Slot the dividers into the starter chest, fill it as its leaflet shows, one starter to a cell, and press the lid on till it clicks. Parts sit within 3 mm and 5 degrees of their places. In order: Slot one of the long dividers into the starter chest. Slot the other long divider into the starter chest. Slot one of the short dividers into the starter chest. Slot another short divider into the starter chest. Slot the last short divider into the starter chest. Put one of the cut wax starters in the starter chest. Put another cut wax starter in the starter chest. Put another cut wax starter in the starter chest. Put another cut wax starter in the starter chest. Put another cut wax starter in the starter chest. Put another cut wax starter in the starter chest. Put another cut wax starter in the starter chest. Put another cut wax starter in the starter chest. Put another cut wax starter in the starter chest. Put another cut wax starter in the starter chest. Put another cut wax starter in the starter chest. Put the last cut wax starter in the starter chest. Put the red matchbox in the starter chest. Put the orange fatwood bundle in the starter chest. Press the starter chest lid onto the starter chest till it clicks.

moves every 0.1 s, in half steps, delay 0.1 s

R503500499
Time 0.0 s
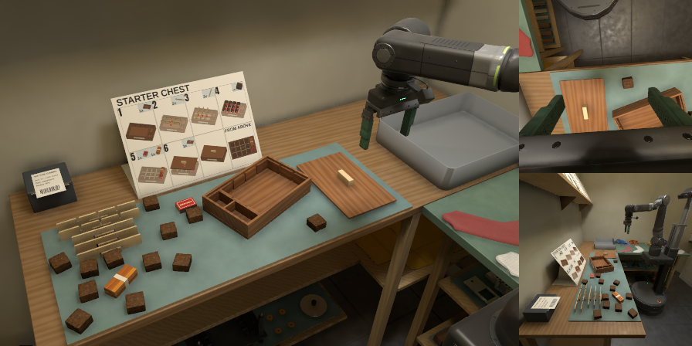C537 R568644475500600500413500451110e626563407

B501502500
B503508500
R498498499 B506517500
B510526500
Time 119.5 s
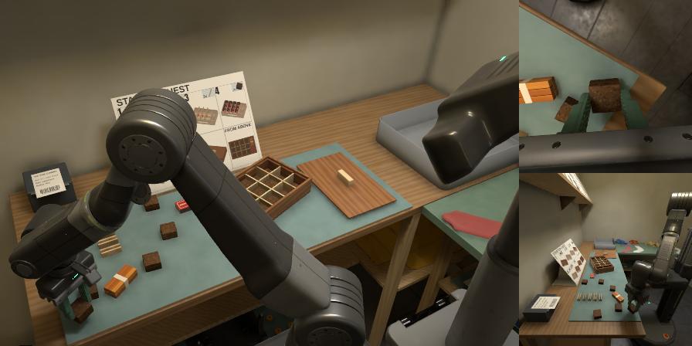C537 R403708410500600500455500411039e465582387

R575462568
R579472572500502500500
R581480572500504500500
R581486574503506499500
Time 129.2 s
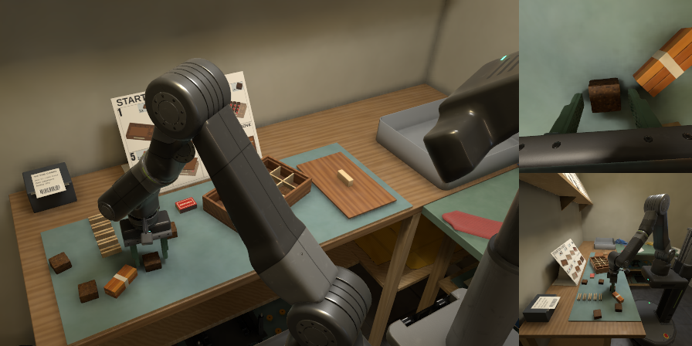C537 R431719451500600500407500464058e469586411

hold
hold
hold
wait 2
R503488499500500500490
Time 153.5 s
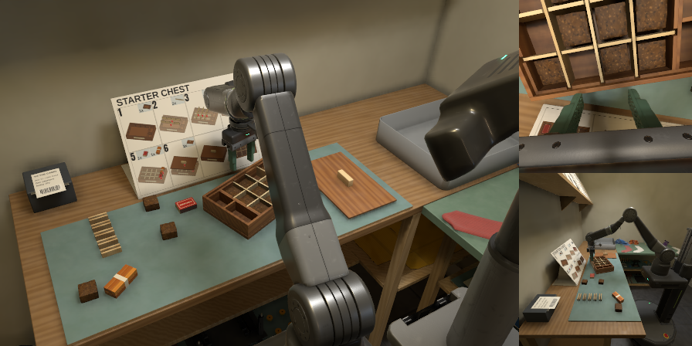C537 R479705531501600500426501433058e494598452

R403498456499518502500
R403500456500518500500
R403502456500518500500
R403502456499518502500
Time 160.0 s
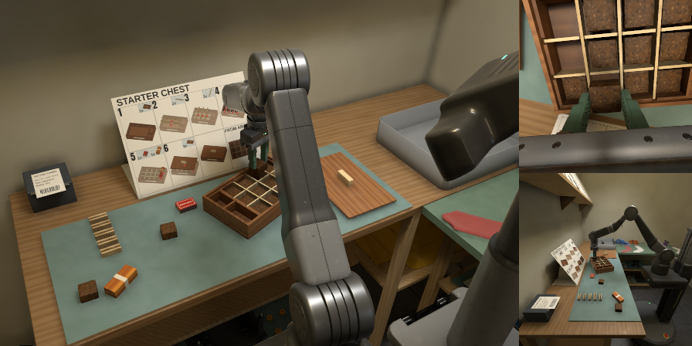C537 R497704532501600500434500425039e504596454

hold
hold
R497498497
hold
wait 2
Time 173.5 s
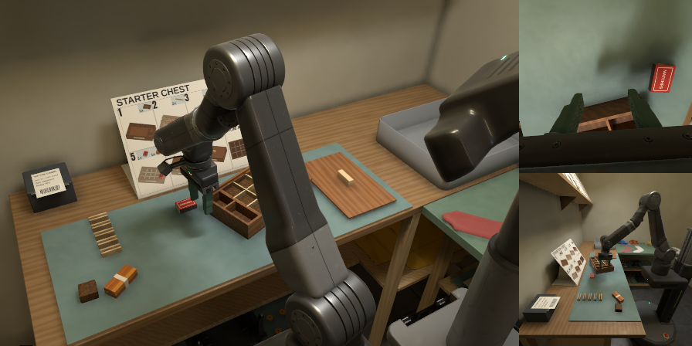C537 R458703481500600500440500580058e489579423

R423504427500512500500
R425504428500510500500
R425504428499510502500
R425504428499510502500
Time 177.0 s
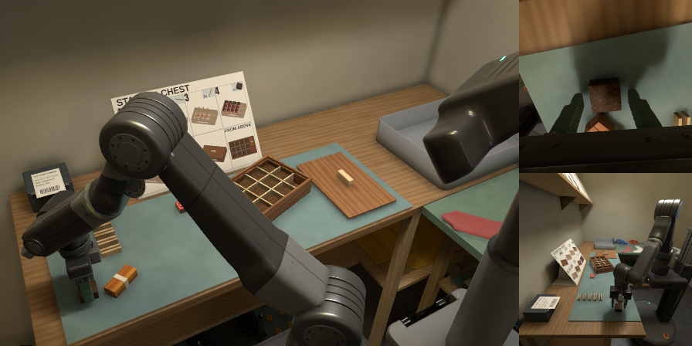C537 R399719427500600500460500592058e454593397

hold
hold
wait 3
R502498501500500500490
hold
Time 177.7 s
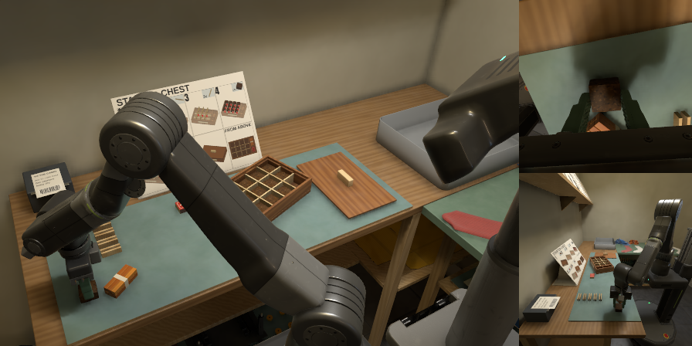C537 R399719427500600500460500592039e454593397

hold
hold
R503486499
R504472500
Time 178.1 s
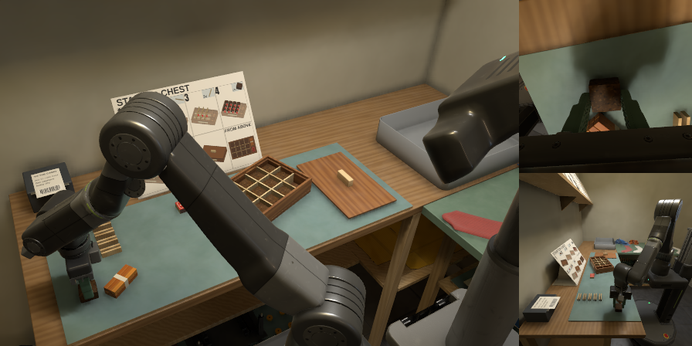C537 R399719427501600500460501592039e454593397

R512452507
R523438518
R546440535500498500500
R568450550500496500500
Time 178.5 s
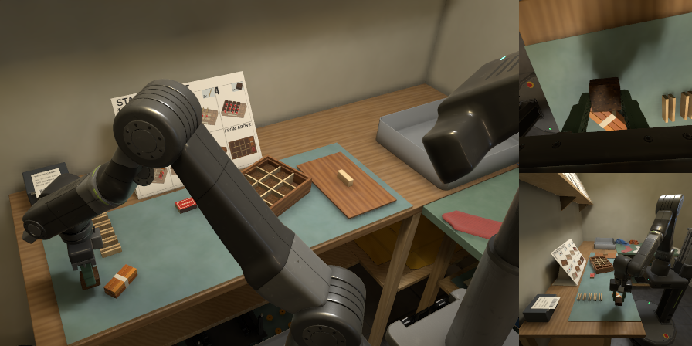C537 R402708430500600500460500592039e460588396

R582462560500496500500
R585472563500494500500
R586480566501492498500
R587484568501492498500
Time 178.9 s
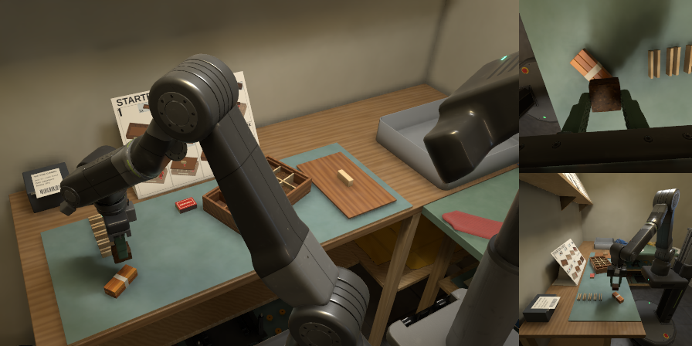C537 R420701443500600499456501590039e473580401

R587488568502492501500
R590492567502492501500
R590494567501490498500
R588496566501490498500
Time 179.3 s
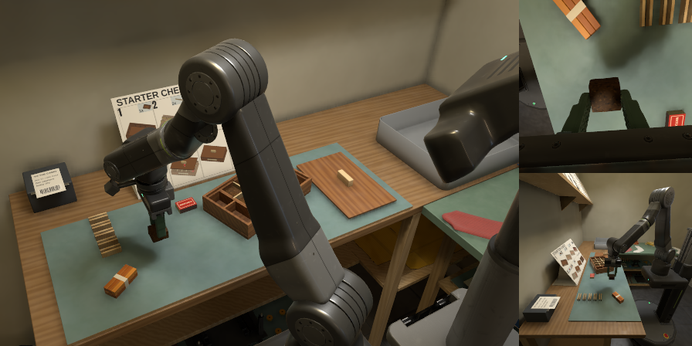C537 R439699458500600500450500587039e483576408

R588496566501490498500
R588496566500488500500
R588500566500488500500
R588500566503490499500
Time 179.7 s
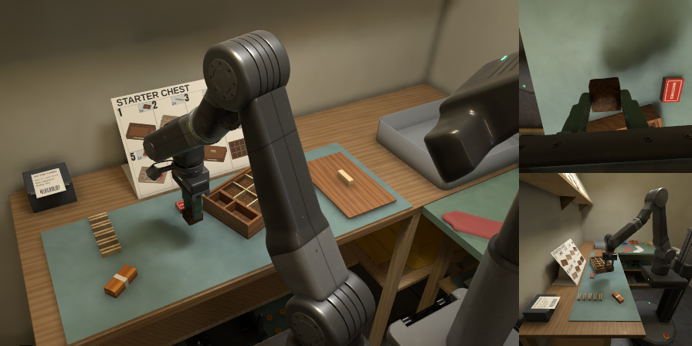C537 R461699475500600499442501582039e492575417

R587502568503490499500
R587502568500488500500
R588504566500488500500
R588504566501490498500
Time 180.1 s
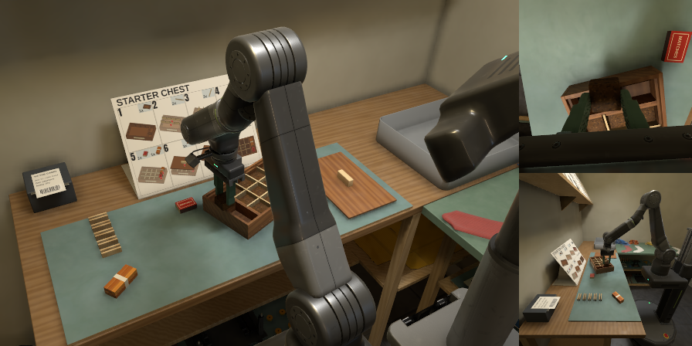C537 R480700490499600499435500576039e500577426

R586504566501490498500
R586504566503490499500
R588506566503490499500
R586506566500492500500
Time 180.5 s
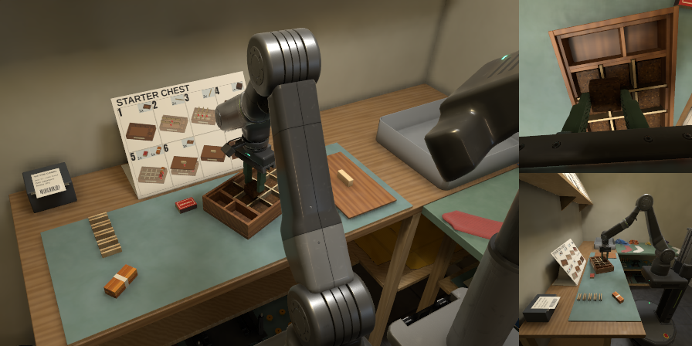C537 R499701505500600500429500571039e507581436

R586508566500494500500
R584508565501494498500
R578506558501494498500
R568506550
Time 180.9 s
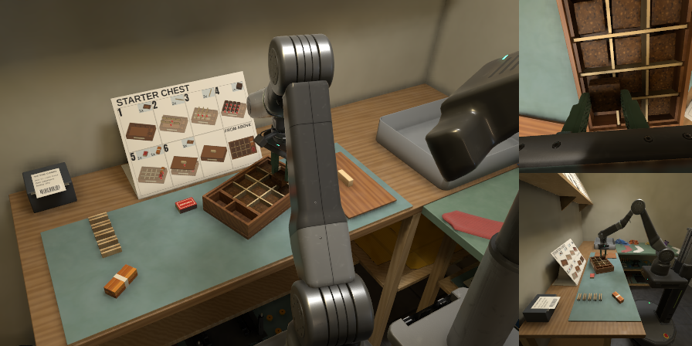C537 R518703520500600499426501567039e515587447

R548504536502498501500
R528502522
R512498507501498498500
hold
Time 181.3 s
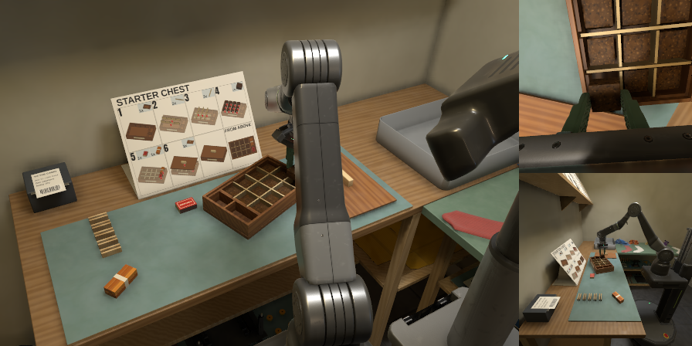C537 R525704526500600500425500566039e519590451

R499498497
hold
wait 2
R497498497
hold
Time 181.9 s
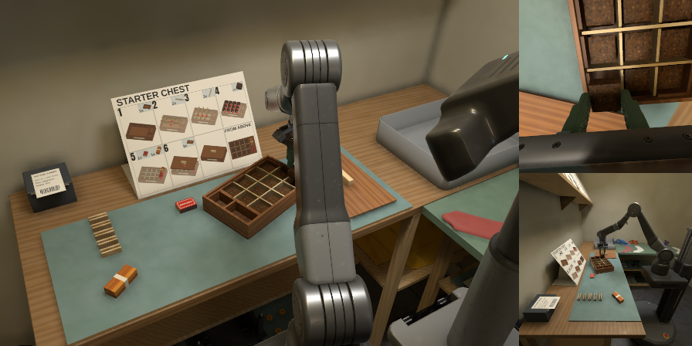C537 R525704526500600500425501566039e518590451

R498498495
hold
hold
hold
R498504499
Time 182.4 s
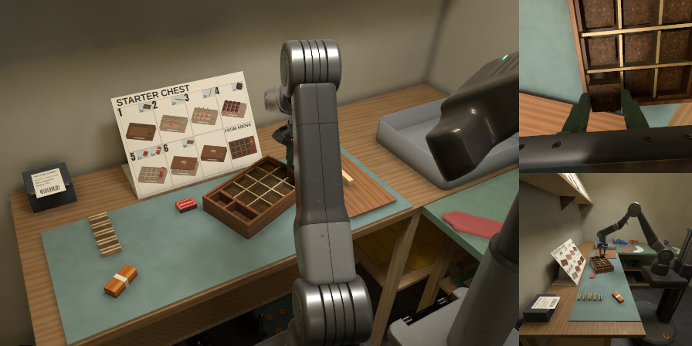C537 R525704525500600500425501566039e518590451

R498512499
R499520497
R499524497
R501520498
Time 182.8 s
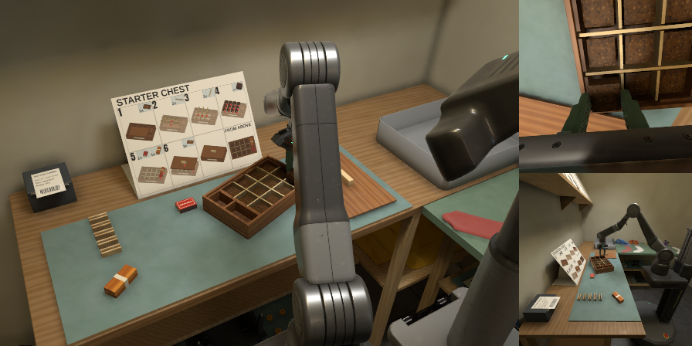C537 R525707525500600500425501566039e518591452

R501512498500500500523
R499506497
hold
hold
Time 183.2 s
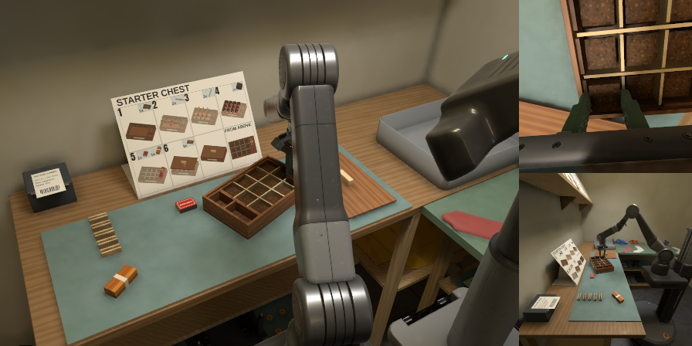C537 R525710525500600499425501566039e518593454

hold
hold
hold
hold
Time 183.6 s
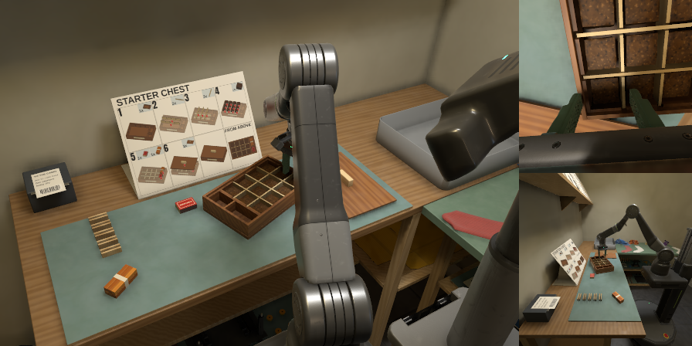C537 R525710525500600500425501566062e518593454

hold
R495488496502500501492
R488480493502502501500
R462478487500504500500
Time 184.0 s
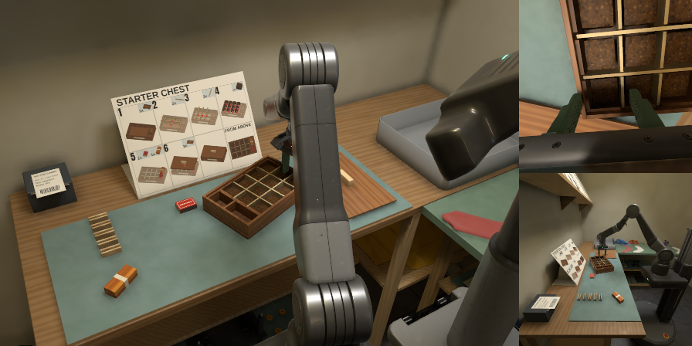C537 R524709525500600500425500566062e518592453

R434482481500504500500
R411486476500506500500
R399490472500510500500
R396494470500512500500
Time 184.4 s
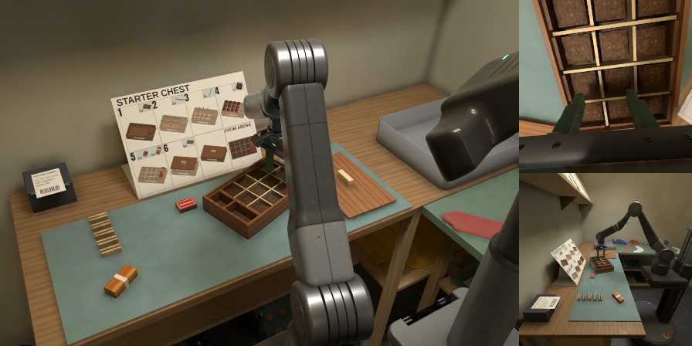C537 R505705520500600500429500571054e509589448

R396496470500512500500
R396498470500512500500
R396500470499514502500
R398502471499514502500
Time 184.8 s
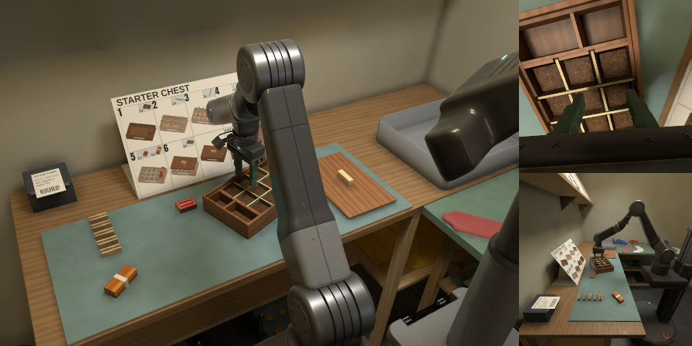C537 R485705515501600500435501576054e500589444

R397504473500514500500
R396504470500514500500
R398506471499512502500
R407508475501510503500
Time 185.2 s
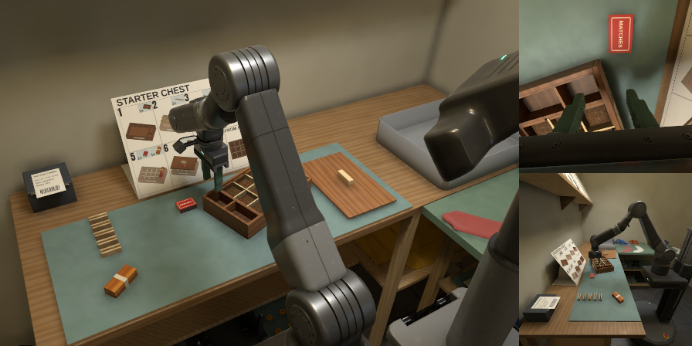C537 R459707508501600500445501583054e486592440

R421508478502508501500
R444506483500506500500
R468504490
R487500495
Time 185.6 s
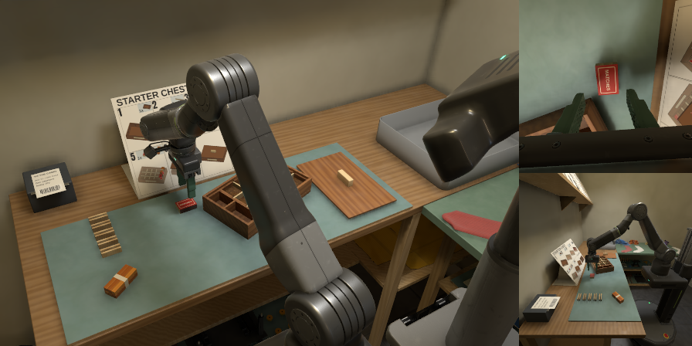C537 R446708505501600500449501586054e479594438

hold
hold
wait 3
R504500501
hold
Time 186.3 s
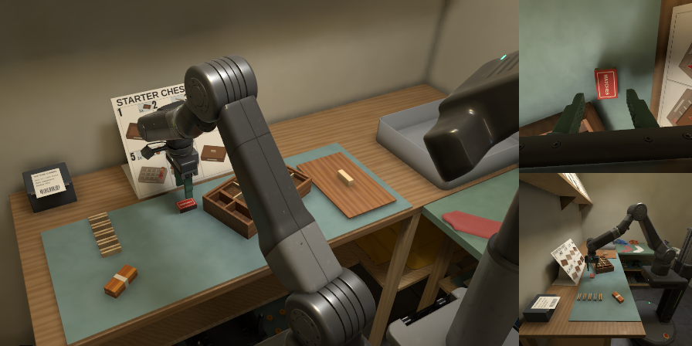C537 R445708505501600500449500586054e479594438

hold
hold
R501504498
R501514498
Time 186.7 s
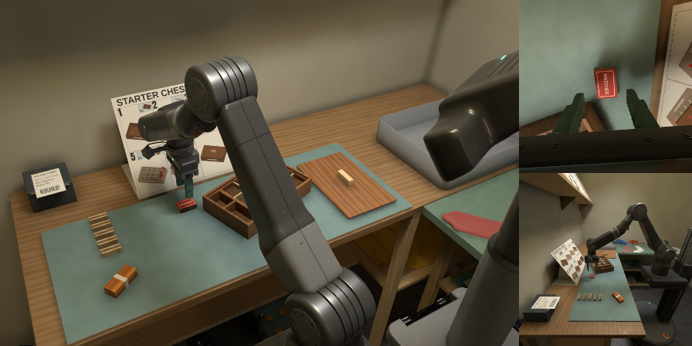C537 R446709505501600500449500586054e479595439

R500532500500502500500
R502542501
R502540501
R501532498
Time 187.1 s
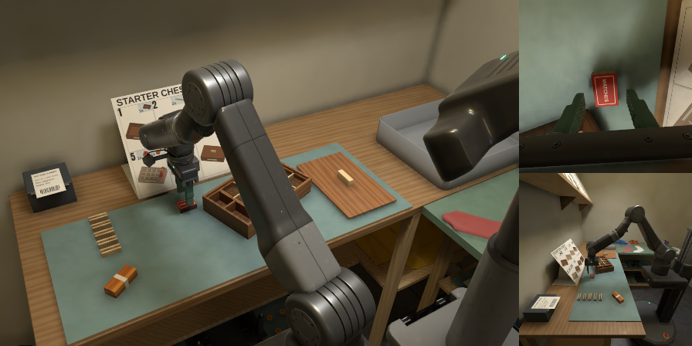C537 R446716505501600500449501586054e477598441

R501524498
R503516499
hold
R501500498
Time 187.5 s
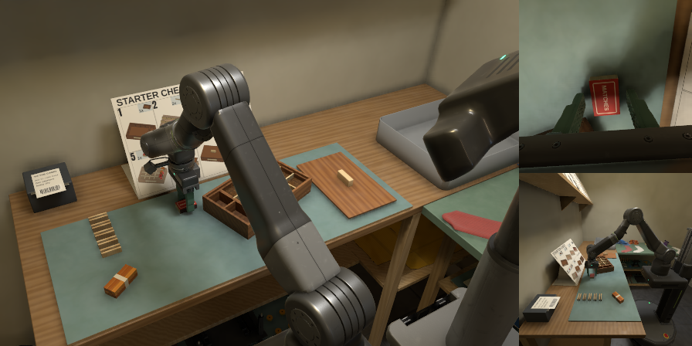C537 R446721505501600500449501586054e475601443

R501498498499500502474
hold
hold
hold
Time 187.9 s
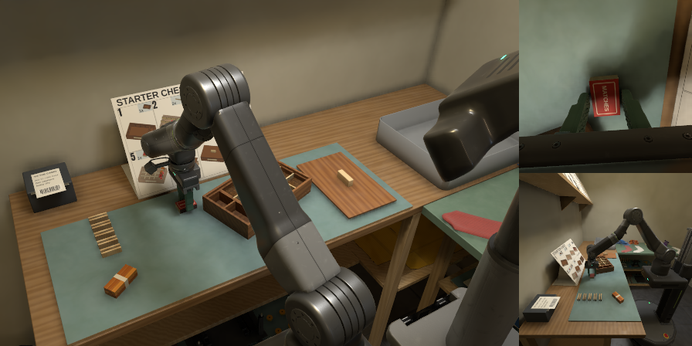C537 R446721505500600499449501586035e476601443

hold
hold
hold
R501498498502500501490
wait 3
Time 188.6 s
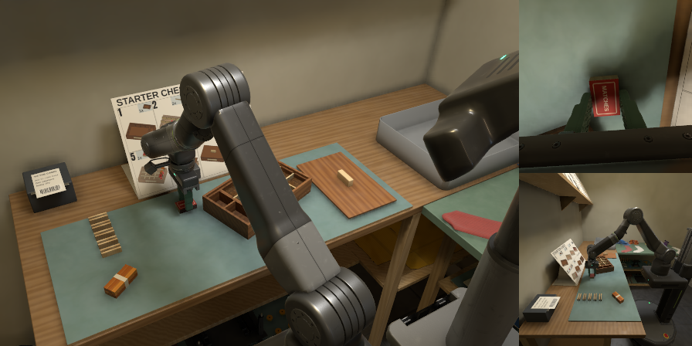C537 R446721505500600500449500586035e476600443

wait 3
R503488499
R503476499500498500500
R503470499500492500500
R501470498500482500500
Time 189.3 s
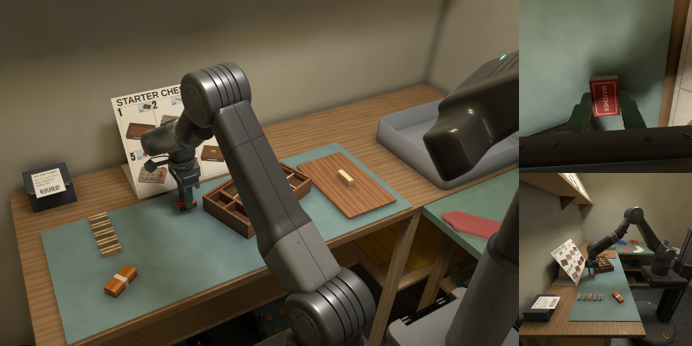C537 R446719505500600500449500586035e476599442

R503472499500474500500
R505476498500468500500
R507476498500464500500
R507476498500464500500
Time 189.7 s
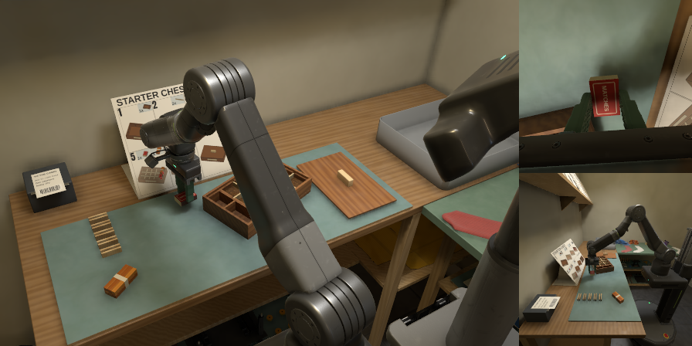C537 R446712505500600500431500573035e479596439

R510478497500464500500
R514480497500464500500
R516480498500464500500
R518482498501464498500
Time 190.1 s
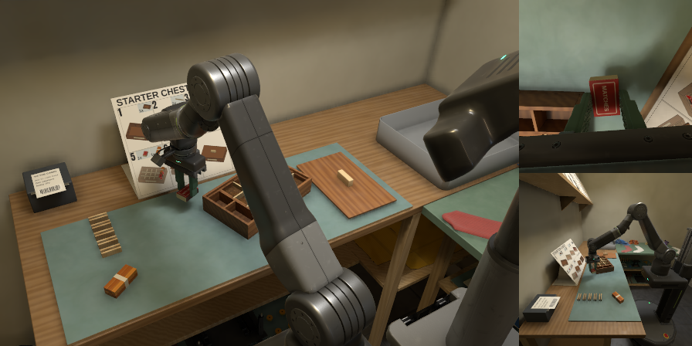C537 R448708505500600500414500551035e481593438

R519484496501464498500
R519486495500464500500
R521488495500464500500
R523490496500464500500
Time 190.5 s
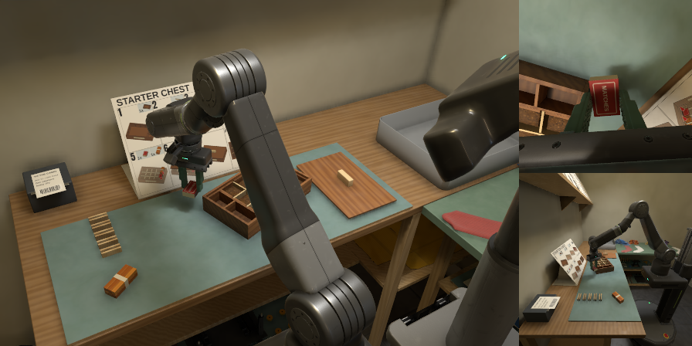C537 R452705504500600500404500528035e483591437

R523494496498464499500
R525494497498464499500
R525494497500464500500
R523496496502464501500
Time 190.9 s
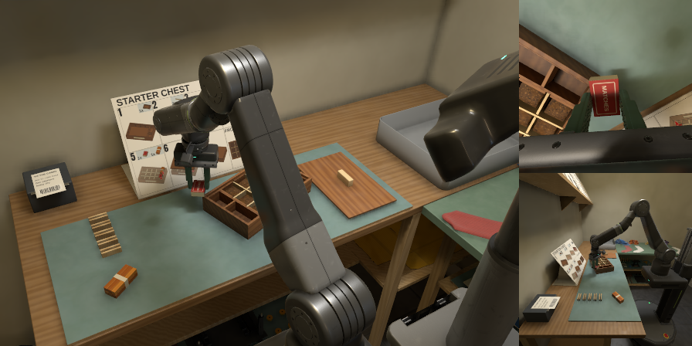C537 R457704504501600499400501501035e486589436

R524498494500464500500
R524500494500464500500
R525500497500464500500
R525500497500464500500
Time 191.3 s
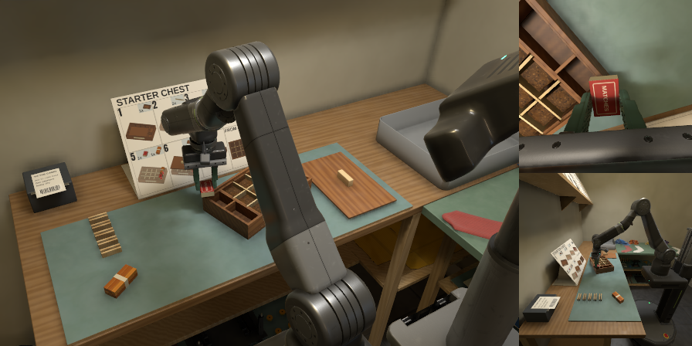C537 R462703503500600500404500473035e488587436

R523502496500464500500
R522504493500464500500
R524504494500466500500
R523504496500466500500
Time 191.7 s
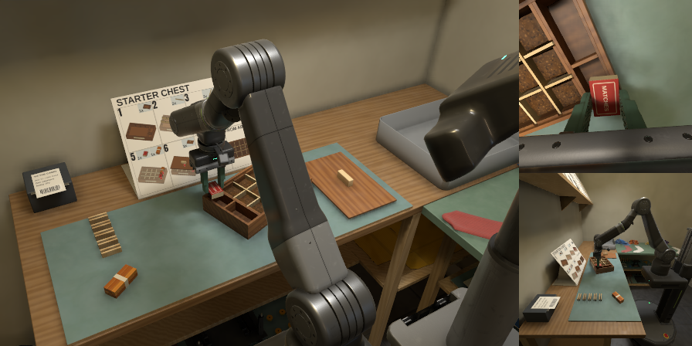C537 R467704502500600500417500444035e491586436

R520504497500464500500
R517504496500468500500
R510502497501480498500
R505500498
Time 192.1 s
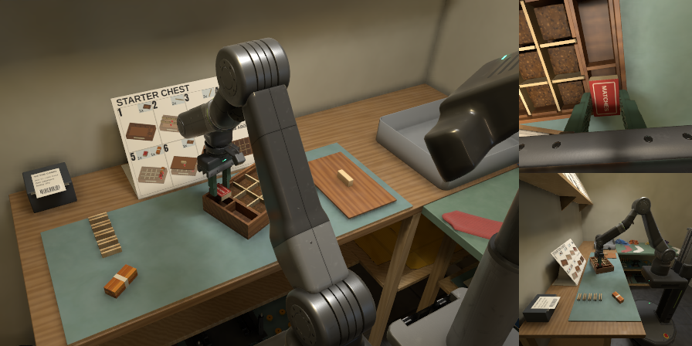C537 R471705502500600500432500427035e493585436

R501498498500500500500
hold
R503500499
R501508498
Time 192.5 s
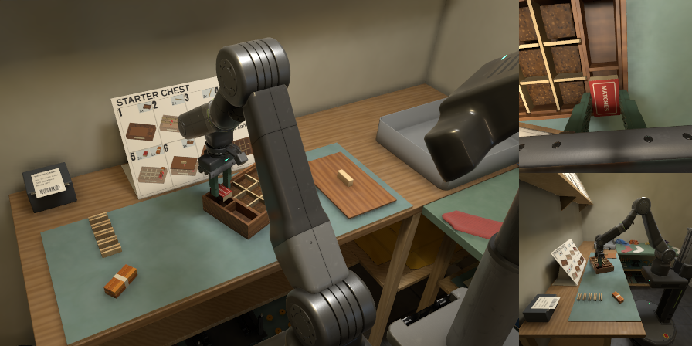C537 R471706502500600500434500425035e493585436

R501516498
R501520498
R501516498500500500523
R501508498
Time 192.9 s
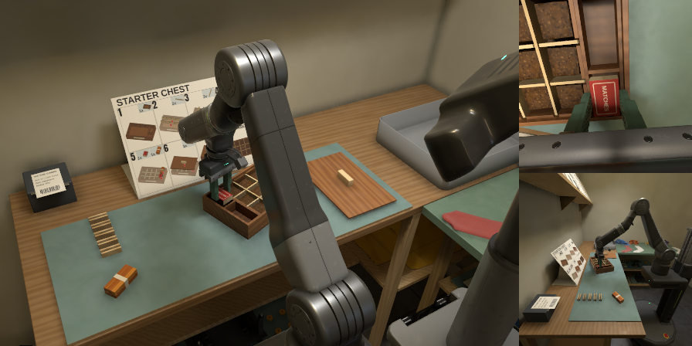C537 R471710502501600500434500425035e491587438

hold
hold
hold
hold
R498490495502506501494
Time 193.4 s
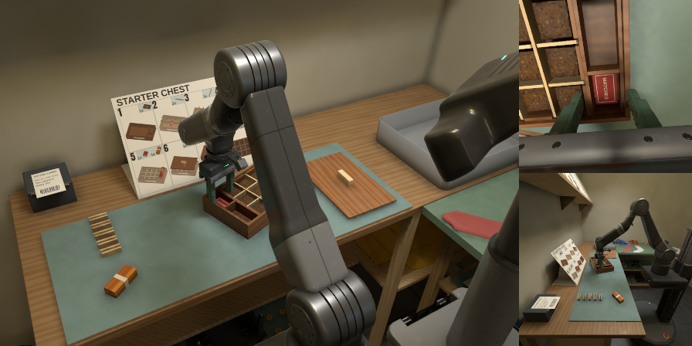C537 R471710502501600500434500425058e491587438

R494482489502514501500
R479478470500524500500
R461482451500532500500
R448486435500534500500
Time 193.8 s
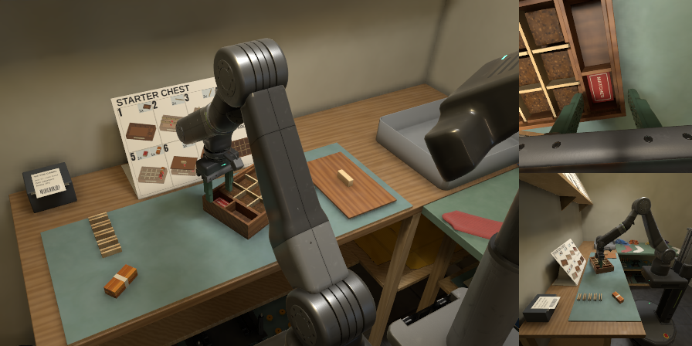C537 R469707499500600500426500433058e491585435

R441490426500534500500
R438494422499536502500
R437496420499536502500
R437500420500536500500
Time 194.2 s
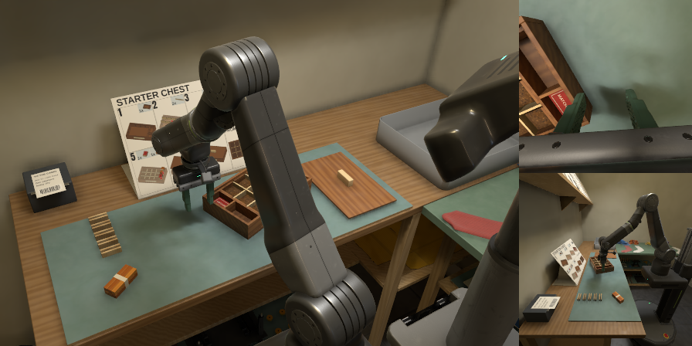C537 R455705481500600500409500458052e485581422

R439500420500536500500
R438500422499536502500
R438502422499536502500
R439504420497536501500
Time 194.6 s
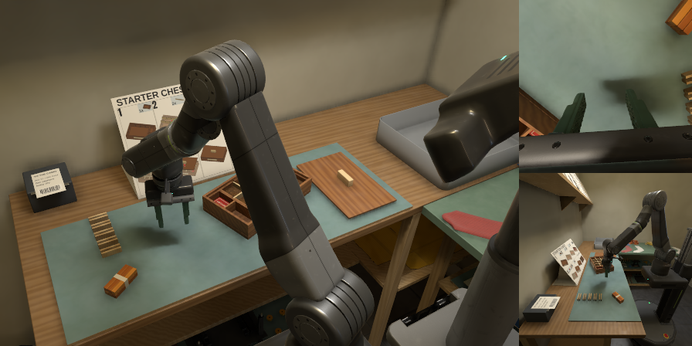C537 R440705464501600501401501484052e479580413

R439504420497536501500
R438504422499536502500
R440506423500536500500
R446506430500536500500
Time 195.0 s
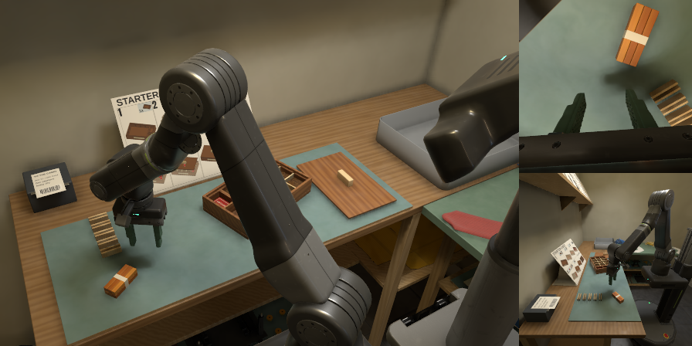C537 R426707447500600500401500512052e473581404

R455506440499536502500
R470504456499536502500
R482504474499532502500
R492502488499520502500
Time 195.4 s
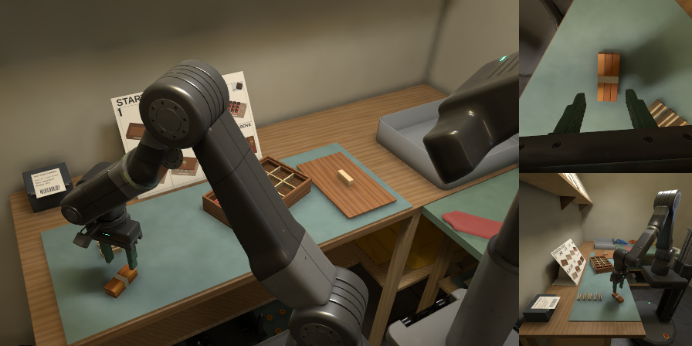C537 R417708435501600500408500538052e469582399

hold
hold
hold
R502510501
